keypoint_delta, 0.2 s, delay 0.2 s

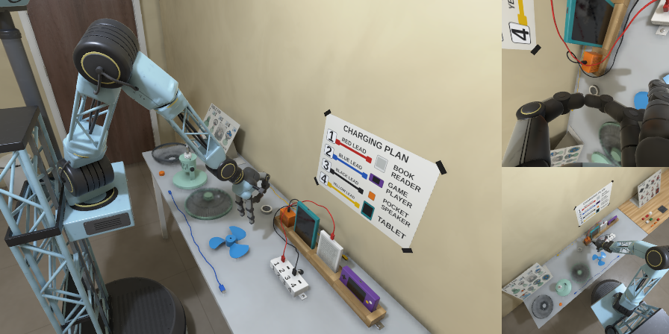R 63 709 971, 54 72 43, -53 69 -49, 0, tips 0 -13 158, 30 113 166, 0 7 160, -30 112 167. Base. Camera 940, 1 52 86, 100 -2 0

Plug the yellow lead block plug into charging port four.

R482504565493509498478512504t500501499i500498501m500497499r500499500
